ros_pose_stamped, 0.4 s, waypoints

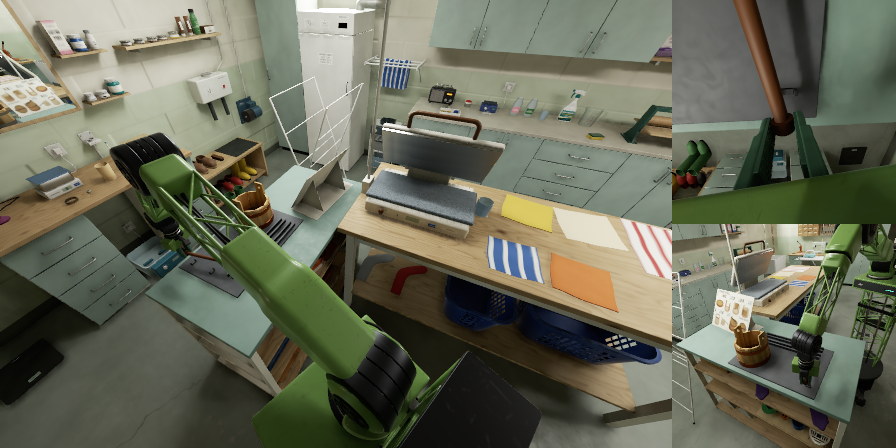R 1003 195 59, 0 0 -100, -57 83 0, 25. Base. Camera 2 141 952, 54 -47 -70, -66 -75 0
pose: {position: {x: 1.0027, y: 0.1948, z: 0.0589}, orientation: {x: -0.296, y: 0.955, z: 0.000, w: 0.002}}
gripper: {position: 0.0246}
base: {forward: 0.0000, left: 0.0000, turn_left: 0.000}

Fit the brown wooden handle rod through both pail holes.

pose: {position: {x: 0.9814, y: 0.1660, z: 0.0980}, orientation: {x: -0.514, y: 0.858, z: -0.001, w: 0.000}}
gripper: {position: 0.0009}
base: {forward: -0.0002, left: 0.0001, turn_left: 0.000}
